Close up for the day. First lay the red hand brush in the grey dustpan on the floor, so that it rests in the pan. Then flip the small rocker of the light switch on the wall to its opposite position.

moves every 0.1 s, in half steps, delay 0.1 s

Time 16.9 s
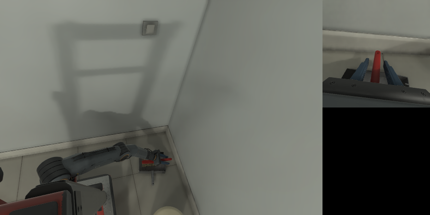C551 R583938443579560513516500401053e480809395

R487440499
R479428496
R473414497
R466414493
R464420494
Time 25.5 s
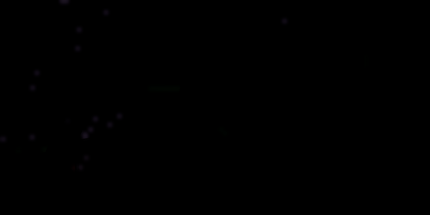C551 R507648506511550586599500487000e441668376

R527510410500500500540
R527510407500500500540
R527512413497500500540
R519512433497500500540
R513510454497500500540
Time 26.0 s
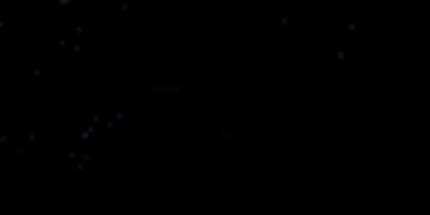C551 R515651482511550586599500487040e434660359

R506506476500500500540
R503502494500500500540
R500500500499500499540
R501502501499500499540
R500500500500500500540
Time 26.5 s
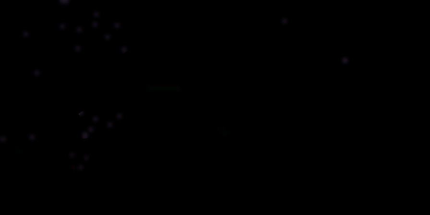C551 R516652476511550586599500488080e432659355

R500500500500500500540
R500500500500502500523
R500500500
hold
hold
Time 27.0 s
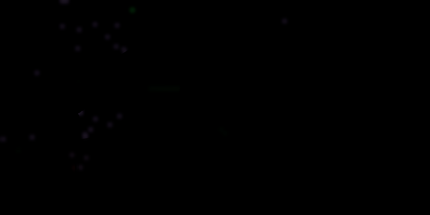C551 R517652476512550586599499487128e432659355

hold
hold
hold
hold
hold
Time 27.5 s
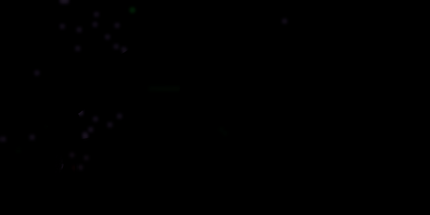C551 R517652475512550586599499487128e432659355

hold
hold
hold
hold
hold
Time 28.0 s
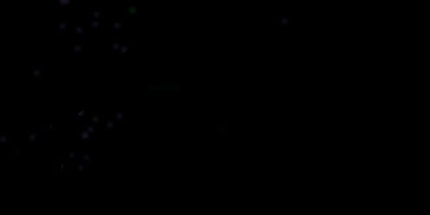C551 R517652476512550586599499487128e432659355

done
